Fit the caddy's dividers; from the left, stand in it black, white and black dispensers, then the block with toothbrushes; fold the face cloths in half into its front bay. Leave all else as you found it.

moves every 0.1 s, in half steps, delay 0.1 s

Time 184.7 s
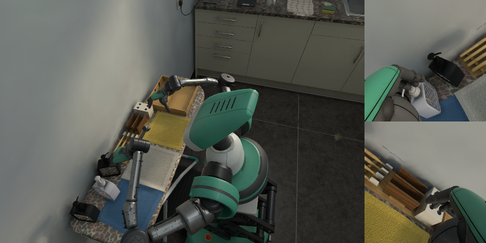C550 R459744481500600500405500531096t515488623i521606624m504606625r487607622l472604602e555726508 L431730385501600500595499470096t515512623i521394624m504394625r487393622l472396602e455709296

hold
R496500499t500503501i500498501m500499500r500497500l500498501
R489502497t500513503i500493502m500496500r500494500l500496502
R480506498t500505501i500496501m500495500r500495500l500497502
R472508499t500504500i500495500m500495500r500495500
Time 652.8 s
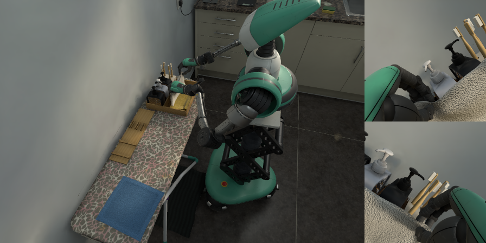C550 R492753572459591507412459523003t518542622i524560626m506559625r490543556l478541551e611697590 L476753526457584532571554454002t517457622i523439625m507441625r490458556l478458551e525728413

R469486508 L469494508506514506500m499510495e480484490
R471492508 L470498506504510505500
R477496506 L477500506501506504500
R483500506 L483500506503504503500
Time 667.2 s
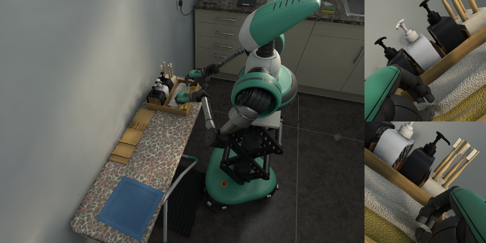C550 R505777568467594505409467524005t517540622i524561625m506559625r490542558l478541554e616704586 L489777522471594518585534460005t516460623i523439625m506441625r490459558l478459554e536735418

R506496498t499491501i500504500m500504500r500500504l500500502 L506496498t499508501i500498500m500497501l500500502
R504494499t500491501i500507500m500507500r500500502 L504496499500498500500t500508500i500493500m500493500
R504494499t500499500i500501500m500501500 L504494499t500501500i500499500m500499500r500500501l500500502
R502494499t500496500i500504500m500505500l501500502 L503492501t500505500i500494500m500494500
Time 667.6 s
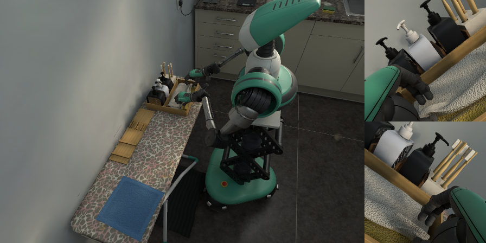C550 R506776568467594505409467524026t515526624i523567625m506567625r490540565l478540558e617703586 L490776521471594518585534461024t515473625i524435625m506434625r490460565l478460558e536735418

R502492499t500499500i500501500m500502500 L502490499t500501500i500498500m500498500
R502484499t500496500i500504500m500504500 L502486499500498500500t500504500i500495500m500495500l501501501
R502478499t500498500m500502500 L502480499t500502500i500499500m500499500
R499472498501500496500t500496500i500504500m500504500 L500470500499496496500t500505500i500496500m500496500
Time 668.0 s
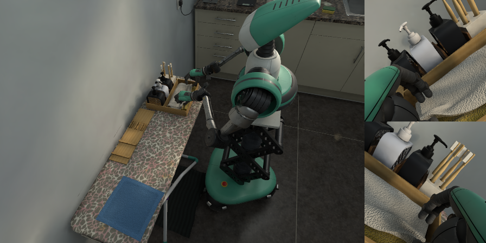C550 R507774568467594505409467524034t515522624i523571625m506571625r490540566l479539559e617701588 L491774521470594517586534462033t515477625i524429625m506429625r490460566l479461559e536735418

R498464501499500492500t500498500i500502500m500502500 L498464501497496492500t500502500i500498500m500498500
R496456501496500489500t500496500i500504500m500504500 L496456501496496489500t500505500i500495500m500495500
R494454502496500487500t500498500i500502500m500502500 L494454502494494489500t500502500i500498500m500498500
R492460501496500489500t500496500i500504500m500504500 L492458503494494489500t500505500i500496500m500496500
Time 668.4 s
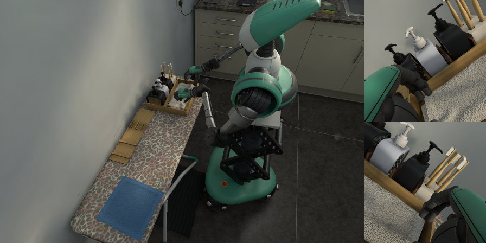C550 R507767568472596504407472525040t515520624i523574625m506574625r490540566l479539559e616696590 L491767521475596515588529463039t515480625i524426625m506426625r490460566l479461559e535735420

R494468500497498491500 L494468502495496491500i500497500m500497500e485490518
R498482501 L496482501498498494500
R500492500501500496500
hold
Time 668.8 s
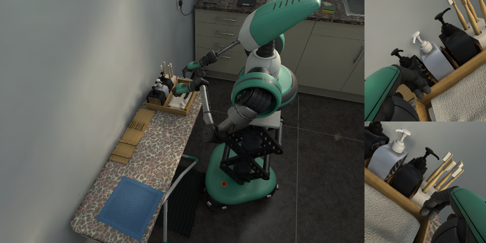C550 R506761568478598502406478525047t515516624i523578625m506578625r490540566l479539559e614691592 L489760522480597512591523466047t515484625i524422625m506422625r490460566l479461559e533733423

R500500500500500500500
R500500500
hold
hold
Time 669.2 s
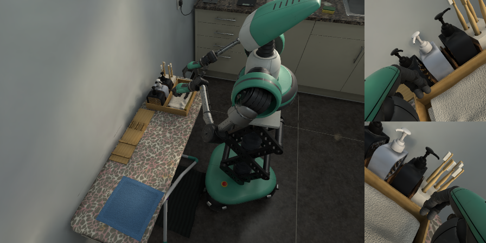C550 R506761568479598502405479525047t515516624i523578625m506578625r490540566l479539559e614692592 L490761522480597512591523466048t515485625i524422625m506422625r490460566l479461559e533733423

B500503500
B500510500
B500518500
B500525500
B500532500
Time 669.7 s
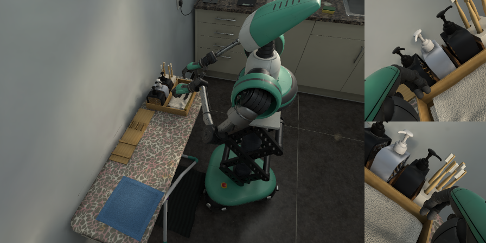C550 R505761565479598502405479525047t515516624i523578625m506578625r490540566l479539559e613692588 L489761519480597511591523466048t515485625i524422625m506422625r490460566l479461559e532733420

L499498496 B500539500
B500545499
B500551499
B500556500
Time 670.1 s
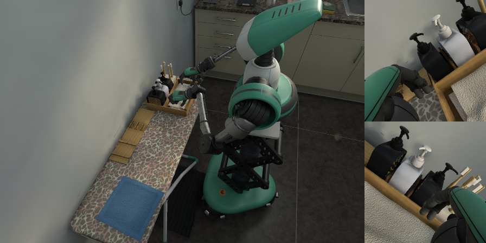C550 R499761547479598502405479525047t515516624i523578625m506578625r490540566l479539559e607692568 L483761501480597512591523465048t515485625i524422625m506422625r490460566l479461559e525733400

B500560500
B500563500
B500565499
B500567499
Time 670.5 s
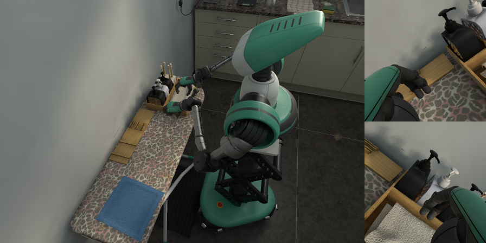C550 R492761523479598502405479525047t515516624i523578625m506578625r490540566l479539559e599692543 L475760477480597512591523465048t515485625i524422625m506422625r490460566l479461559e517733375

B501568500
B501568500
B500567500
B500565499
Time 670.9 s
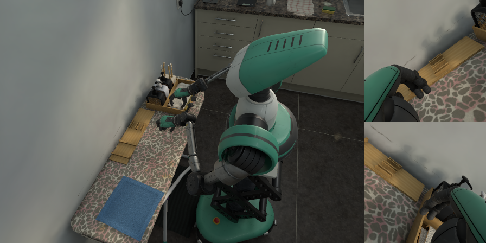C550 R483761496479598502405479525047t515516624i523578625m506578625r490540566l479539559e591692516 L467761450480597512591523465048t515485625i524422625m506422625r490460566l479461559e509733348

B500562500
B500559500
B500555500
B500549499
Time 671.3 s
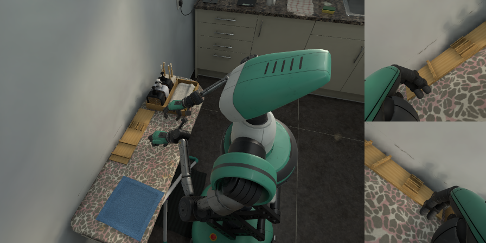C550 R476761472479598502405479525047t515516624i523578625m506578625r490540566l479539559e583692493 L459760425480597512591523465048t515485625i524422625m506422625r490460566l479461559e501733324

B500543500
B500537500
B500531500
B500524500
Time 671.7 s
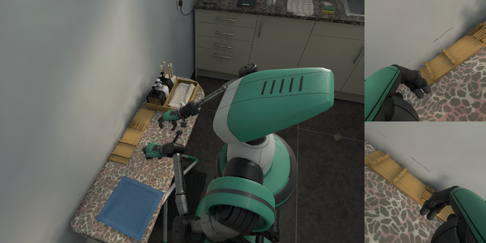C550 R471760456479598502406479525047t515516624i523578625m506578625r490540566l479539559e579692480 L455760410480597512591523465048t515485625i524422625m506422625r490460566l479461559e497733312

B500516500
B500508500
hold
hold
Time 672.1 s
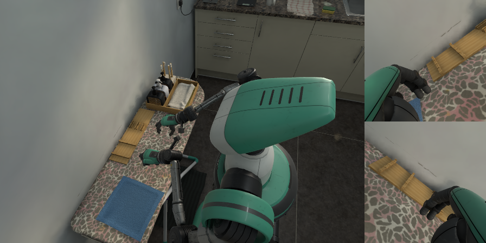C550 R469760449479598502405479525047t515516624i523578625m506578625r490540566l479539559e577692473 L452760403481597512591523465048t515485625i524422625m506422625r490460566l479461559e495733305

hold
hold
hold
hold
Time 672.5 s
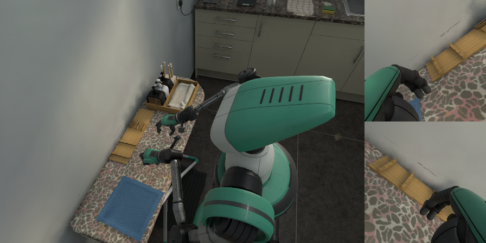C550 R469761450479598502406479525047t515516624i523578625m506578625r490540566l479539559e577692473 L453761404480597512591523465048t515485625i524422625m506422625r490460566l479461559e495733305

hold
R499500498 L499500498
R494500487t500499500i500501500 L494500487
R487500473499500498500t500498500m500501500 L487502473499502498500t500501500i500499500m500499500
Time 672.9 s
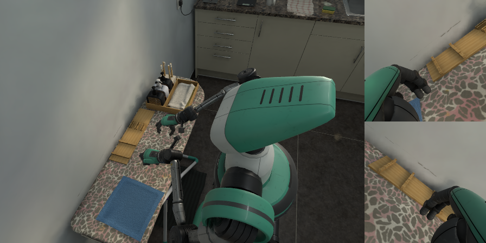C550 R469761449479598502406479525047t515516624i523578625m506578625r490540566l479539559e577693473 L452761403480597512591523465048t515485625i524422625m506422625r490460566l479461559e495733304

R481502456499502496500 L477504455499502496500
R475502443499502496500i500502500m500502500 L470504442498502494500t500502500i500498500m500498500
R470504436499502496500t501499500 L466504435498502494500
R467504433498504494500t501498500i500502500m500502500 L464504430498502494500t500502500i500498500m500498500
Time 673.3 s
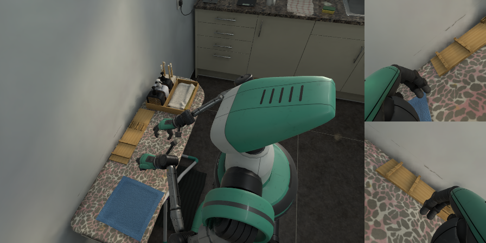C550 R464761440481598501405482526050t514514624i523579625m506580625r490540566l479539559e571704469 L448761393483598511591520464051t515486625i524421625m506420625r490460566l479461559e494732294

R468504428500504494500 L463504428496502495500e487484435
R468504428500502494500t500498500i500502500m500502500 L463506428496504495500t500502500i500498500m500498500
R468504428498502494500m500501500 L462506428498504494500m500499500
R468504428498502494500t500498500i500502500m500502500 L462506428497502492500t500502500i500498500m500499500
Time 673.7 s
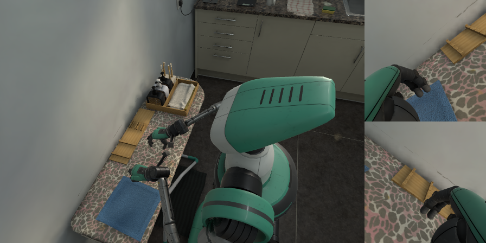C550 R459763427485599501405486528054t515513624i523581625m506581625r490540566l479539559e563714463 L441762380487599510591516462054t515487625i524419625m506419625r490460566l479461559e492730284

R467504431499502496500m500501500e443538456 L463504428497502492500i500499500m500499500
R469506430499504496500t500498500i500501500m500502500e443532454 L463504428498502494500t501502500i500498500m500498500
R468506428498504494500i500501500m500501500 L463506428496502495500i500499500
R468504428498502494500t500498500i500502500m500502500 L463506428496502495500t500502500i500498500m500498500
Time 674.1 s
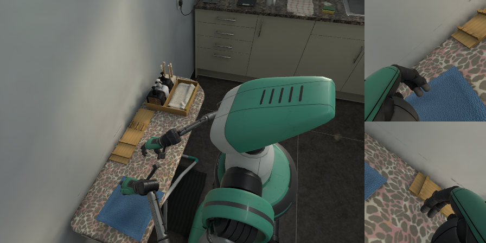C550 R452764412489599500405489531057t515511624i523583625m506583625r490540566l479539559e551722454 L433764365492599508591511460057t515489625i524417625m506417625r490460566l479461559e492725272

R466504429498502494500m500501500 L463506428498504494500t500501500i500499500
R469506430498502494500t500498500i500502500m500502500 L462506428498504494500t500502500i500498500m500498500
R469510432499502496500 L462510430497502492500i500499500m500499500
R470516436499504496500t500498500i500502500m500502500 L464516436497502492500t500502500i500498500m500498500e495468466
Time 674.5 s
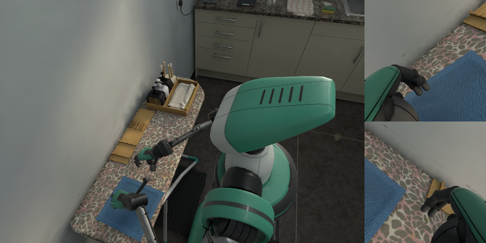C550 R445765397494600499406494532061t515509625i523585625m506585625r490540566l479539559e539727442 L426765350496600506590507457061t515491625i524415625m507415625r490460566l479461559e492719262

R473526444498504494500 L467526444498502494500
R476532453498502494500t500498500i500502500m500502500 L470532453496502495500t500502500i500498500m500498500
R480532466499502496500 L476532466497502497500
R486526477499502498500 L484526476499502498500
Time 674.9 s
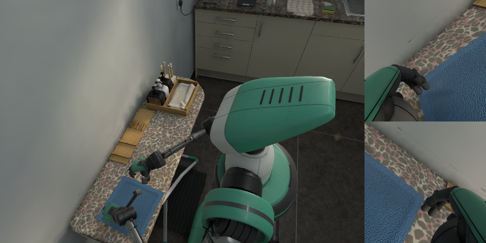C550 R439770385498600498406499534064t515507625i523587625m507587625r490540566l479539559e531729431 L419770338501600505590501456064t515493625i524414625m507413625r490460566l479461559e491714257

R494514487 L492516488
R498504494498500501500
hold
hold
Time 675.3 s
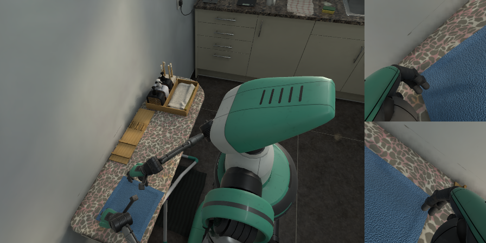C550 R437774382499600497406500535066t515506625i524587625m507587625r490540566l479539559e529730427 L416774335502600504589500455066t515494625i524413625m507413625r490460566l479461559e491714257

R503508501e499498504 L502506499
R502518499e501498504 L502516499
R502528499 L502528499
R502534499 L500532500
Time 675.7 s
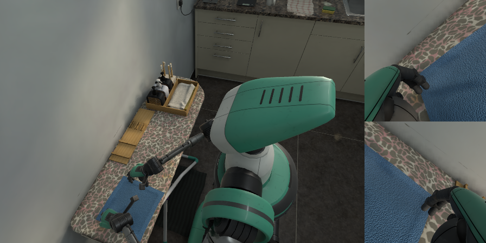C550 R438776382499600497406500535066t515506625i524587625m507587625r490540566l479539559e529730427 L417775335502600504589500455066t515494625i524413625m507413625r490460566l479461559e491714257

R502534499 L502534499
R500530500 L503532501
R500524500 L500526500
R500520500 L500518500
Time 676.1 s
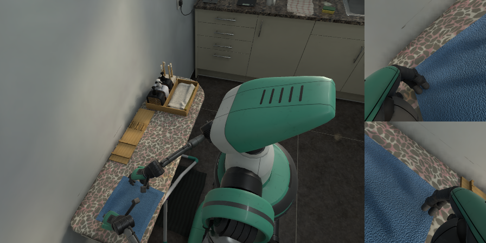C550 R438783382499600497406500535066t515506625i524587625m507587625r490540566l479539559e530731426 L417782335502600504589500455066t515494625i524413625m507413625r490460566l479461559e492717259

R500514500 L500512500
R500508500 L500510500
R500504500
hold
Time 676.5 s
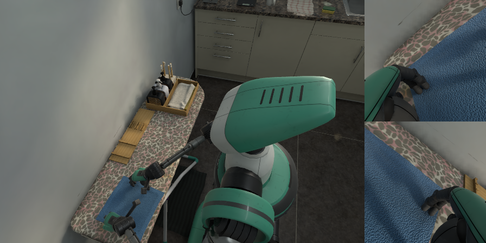C550 R438786382498600497406500535066t515506624i524587625m506587625r490540566l479539559e531731425 L417785335502600504589501455066t515494625i524413625m506413625r490460566l479461559e493718260

hold
Rt500502500i500498500m500498500 Lt500498500i500502500m500502500
Rt500509500i500496500m500496500r500500499l500500499 Lt500492500i500504500m500504500r500500499
Rt501518499i500491500m500492499r500500497l500500497 L500504500t501483499i499508500m500508499r500500497l500500498
Rt501525497i499488499m500488498 Lt502475497i499511499m500512498
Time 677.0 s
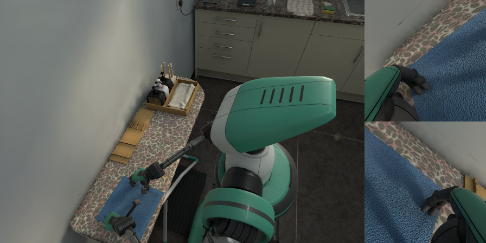C550 R438786382498600497406499535061t515509625i523585625m506586625r490540565l479540559e531731425 L417785335501600504589501455062t515492625i524415625m506415625r490460566l479461559e493718260

Rt501521497i499489499m500488498r500500497 Lt502477497i499512499m500512498r500500497l501500497
Rt501511498i500492499m500491499r500500497l501501498 Lt501487498i500509499m500509499r500500497
Rt500502500i500495500m500494501l501501498 Lt500497500i500506500m500506501r500500497l501499497
Rt500498501r500500498l500500498 Lt499502501l500500498
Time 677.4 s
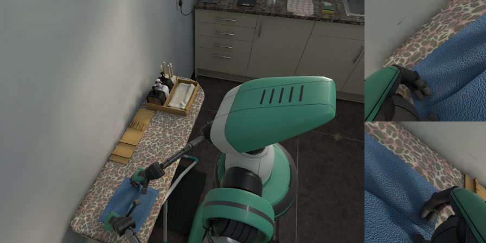C550 R438786382498600497406500535027t516531622i523572624m507572624r490540561l479540555e531731425 L417786335501600504589501455027t517470622i523428625m507427624r490460562l479461556e493718260

Rt499494501i500500501m500500501r500501500l501500500 Lt499505501i500500501m500500501r500499500l501500500
Rt499488502i501506501m500506501r500500502l500500502 Lt499512502i500494501m500495501r500500503l500500502
Rt499484502i501509501m500509501l500500502 Lt499516502i501491501m500492501r500499504l500501503
Rt500486501i501509500m500509501r500500502 Lt499515501i501491500m500491501l500500502
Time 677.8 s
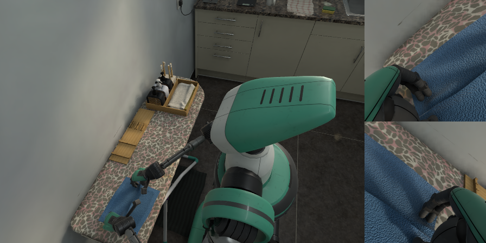C550 R438786382498600497406499535035t515524624i523574625m507574624r490540562l479540556e531731425 L417785335501600504589501455034t516476624i523426626m507426625r491460563l479461556e493718260

Rt500488501i500507500m500507501r500500502l500500502 Lt499513500i501493499m500492500r500500502l500500502
Rt500491500m500505501r500500502 Lt500510500i500495499m500494500r499500502l500500502
Rt500493500i500503500m499505501r500500502 Lt500508500i500497500
Rt500499500i500498500m499500500r500500502l500499502 Lt500501500i500503500m500501500
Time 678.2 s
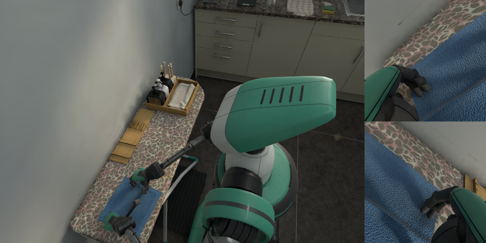C550 R438786382498600497406499535054t515512624i524582626m507581625r490540564l479540558e531731425 L417785335501600504589501455055t515488624i524418625m507418625r490460566l479461559e493718260

Rt500510500i500497500m500497500r500500501l500499501 Lt500491500m500503500
Rt501519498i499492500m500492499r500501498l500500498 Lt501482498i499508499m499507499r500500497l500500498
Rt502527495i499489498m500488497r500500497 Lt502474495i499510499m499511498l501500497
Rt502523494i499489498m500488497l501501497 Lt502476495i499510499m500511498
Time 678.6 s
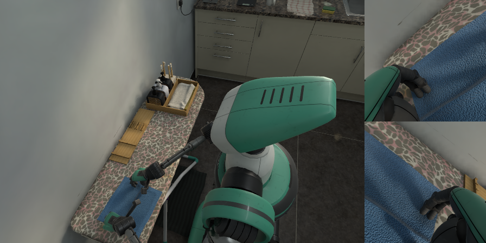C550 R438786382498600497406499535040t515522624i523577626m506577625r490541564l478540558e531731425 L417785335502600504589501455041t515479624i523423625m506422624r490460565l479461558e493718260

Rt501512498i500492499m500492499r500500497l501501498 Lt501486497i500508499m500508499r500500497l501499497
Rt499500501i500496500l501501498 Lt500498501i500504500m500504500
Rt499495502i500499500m500499501l500500499 Lt499503502l500500499
Rt499490503i500502501m500503502r500500501l501499501 Lt499510503i500498501m500499501r500500501l501500501
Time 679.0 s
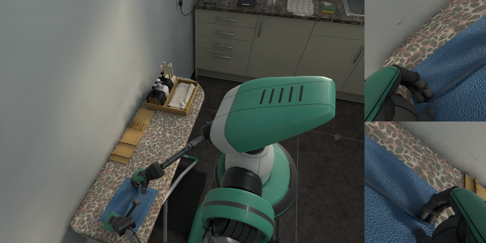C550 R438786382498600497406500535016t516537621i523568624m506567623r490541561l479541555e531731425 L417786335501600504589501455017t517462621i523431624m506430623r490460561l479460555e493718260

Rt499485503i501505501m500506502r500499503l500500503 Lt498515503i500496501m500497502r500499503l500501504
Rt499485503i501505501m500506502r500498503 Lt499516503i500495501m500496502r500500504
Rt499487501i501505500m500506501r500500502l500500503 Lt499514502i501495501r500500502l500500503
Rt499490501i500504501m500505501r500500502 Lt499511501m500496501r500500502
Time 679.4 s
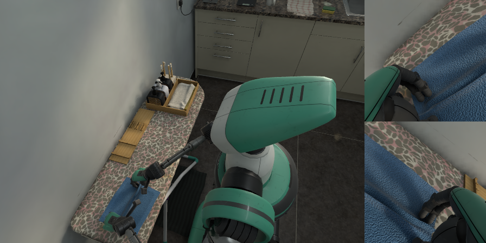C550 R438786382498600497406499535033t515524624i524573625m506571625r491539564l479541557e531731425 L417785335501600504589501455032t515475624i523428625m506428625r490460565l479461559e493718260

Rm500505501l500499501 Lt499509501i501497501m500496501
Rt500494501l500499501 Lt499508500i500498500m500496501
Rt500503500i500498500m500499500r499501501 Lt500497500i500502500m500501500
Rt501513498i500494499m500495499r499501499l500500499 Lt501489498i499506499m500504499r500500498l500500499
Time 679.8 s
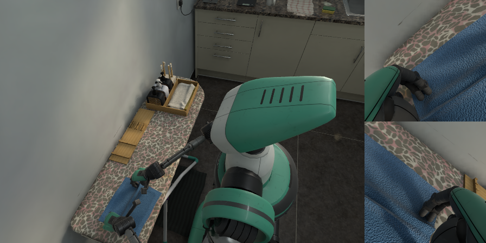C550 R438786382498600497406499535042t515518625i524575626m506575625r490540566l479539559e531731425 L417785335501600504589501455041t515482624i524425626m506426625r490460566l479461559e493718260

Rt502522496i499490498m500491498r500500497l500500497 Lt501480496i499510498m500508498r500500497l500500497
Rt502524494i499489497m500489497r500500497 Lt502476494i499511497m500510497l501500497
Rt501518495i499490498m500490498r500500497l501500497 Lt501481495i499509498m500509498r500500497
Rt500507498i500495499m500494499r500500497 Lt501490498r500500497l501499498
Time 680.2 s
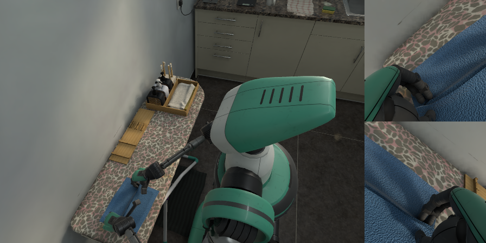C550 R438786382498600497406500535008t517541620i523564623m506564623r490540563l479539556e531731425 L417786335502600504589501455009t517459620i523436623m506435623r490460563l479461557e493718260

Rt500502500i500497500l501501498 Lt500495499i500505499m499506499l500500498
Rt500499501i500498500m500499500r500500497l500500498 Lt499498500i500504500m500504500r500500497l500500498
Rt500502500i500496500m499497500l500500498 Lt500495499i500506500m500504500l500500498
Rt500501500i500497500m500498500r500501497l500500498 Lt499498500i500505500r500499497l500499498
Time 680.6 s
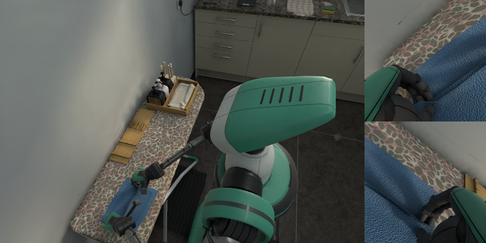C550 R438786382498600497406500535008t516540621i523563624m506563623r490540560l479540554e531731425 L417786335501600504589501455005t517458620i523437624m506439623r490460560l479460554e493718260

Rt500507498i499494499m500494499l500501498 Lt500493498i499507498m500505499l500499498
Rt500510497i499493498m500493498 Lt499494498i499506498r500499498l500499498
Rt501512496i499492498m499492498r500501499l500501499 Lt500490496i499508497m499506498r500499498
Rt501513495i499491497m499492497l500501499 Lt500489496i499509498m499507498l500499499
Rr499501499 Lr499499499
Rt501513495i499491497m500492497r499501499 Lt500488496r499498499
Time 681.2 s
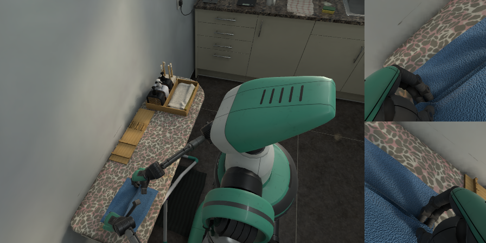C550 R438786382498600497406499535005t516541622i523561624m506560624r490541557l478541551e531731425 L417786335501600504589501455003t517458621i523439625m506441623r490458556l478459551e493718260

Lt500487495i499510497m500507497
Rr500502499 Lm500508497
Rt501514494i499490497m499491496 Lt500487495
R500502500
Lt500486495i498511497
Lt500486494
Rm500491497 Lm500508496
Lt500485494m500509496
Li499511496
hold
Li498512496
Lm499509496
hold
R500498500 L502500499
R500490500 L502492499
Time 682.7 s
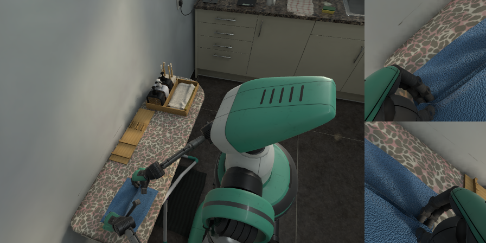C550 R438786382498600497406499535005t517541622i523561625m506560624r490543556l478542551e531731425 L417785335501600504589501455002t517458622i523440625m507442624r490457556l478458551e493718260

R500480500 L502482499
R500470500t501515494 L500470500t500484493m499509496
R502462499 L500462500
R501458502i498490497 L500458500
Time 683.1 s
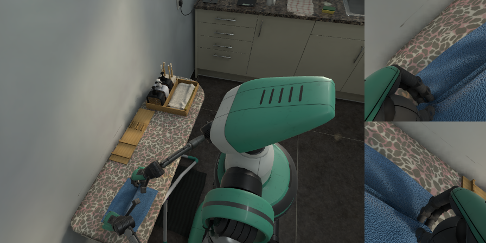C550 R438782382498600497406500535005t517541622i523561625m506560625r490543556l478542551e531731426 L417782335501600504589501455002t517458622i523440626m506442624r490457556l478458551e492717259

R501458502m499491496 L500456500
R501458502 L500456500
R500458500t501516494e489490510 L500456500
R500456500 L500456500
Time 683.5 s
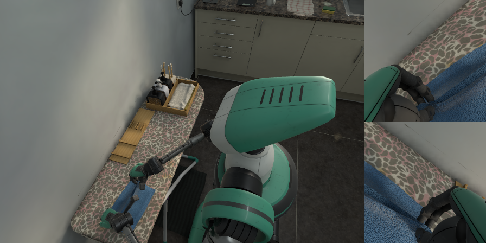C550 R438774382498600497406499535004t517540622i523561625m506559625r490543556l478542551e530730427 L417773335501600504589501455002t517458622i523440626m506442624r490457556l478458551e492714256

R501456502i499489497 L500456500
R501458502m500491496 L502458499
R501458502 L504458501
R501458504501498504500t501517493i499489496m500490496 L507458502501498504500
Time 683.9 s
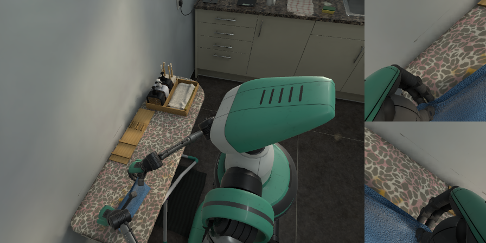C550 R438765382498600497406500535004t517541623i523560625m506559625r490543556l478542551e528728429 L417764335501600504589501455002t517458622i523440626m506442624r490457556l478458551e490711255

R502458506503494508500 L508458504502496506500
R503458508503494509500 L509458503503494508500
R503458509503494509500i498489496 L511458503503494509500
R503458508503494508500 L512460504505494509500
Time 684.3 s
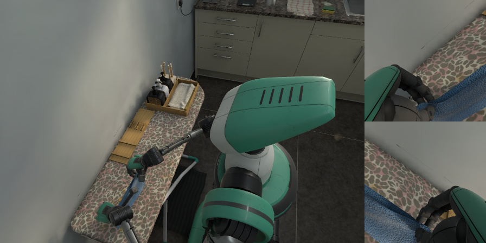C550 R438755384493600498406494532004t517540623i524560625m506559625r490543556l478542551e528726432 L418754336496600506591506458002t517458622i523440626m506442625r490457556l478458551e491709252

R503460508504494507500 L512460504504494507500e501486489
R501462508503496508500 L509462503503494508500
R501468508503496508500 L508468504502496506500
R502474506502496506500 L507476502501498504500
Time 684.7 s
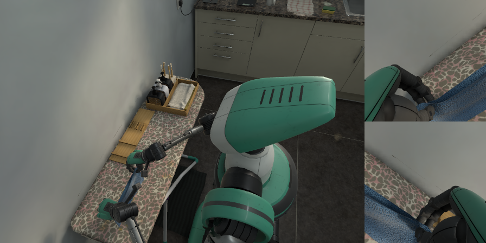C550 R438748385488599500405489529004t517541623i524560626m506559625r490543556l478542551e528725434 L420747336491599508592512462002t517458622i523440626m506442625r490457556l478458551e492707250

R501484504i498488496m499489495 L504484501501498504500
R501492502 L503492501
Rt500517493e498494507
Rm500490495
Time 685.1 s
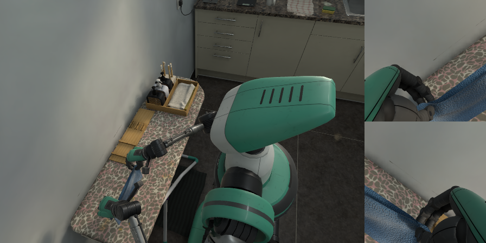C550 R438744386486599500405486527004t518541623i524560626m505558625r490543556l478542551e528724436 L421744337488599509592514464002t517458622i523440626m506442625r490457556l478458551e492707250

hold
hold
hold
hold
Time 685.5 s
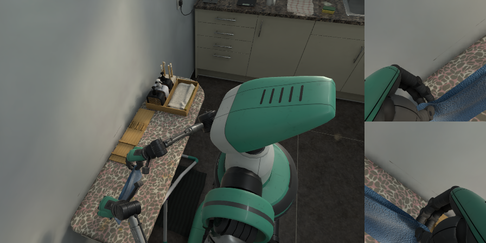C550 R438744386486599500405486527004t518541623i524560626m506558625r490543556l478542551e527724436 L421744337488599509592514464002t517458622i523440626m506442625r490457556l478458551e492706250

hold
hold
hold
hold
